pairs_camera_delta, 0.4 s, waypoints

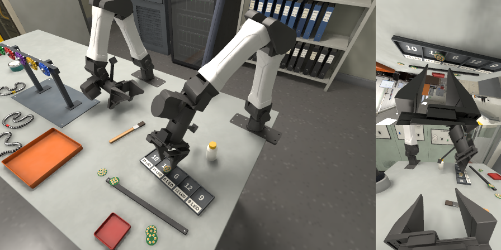R -207 -123 815, 80 55 -25, -52 41 -75, 75. L -61 116 660, -44 87 24, 73 50 -48, 46. Camera 594, 0 -71 -71

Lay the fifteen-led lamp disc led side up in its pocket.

L: position x=-2 y=+1 z=+3 rotation rx=+0.3 ry=+0.5 rz=-0.2
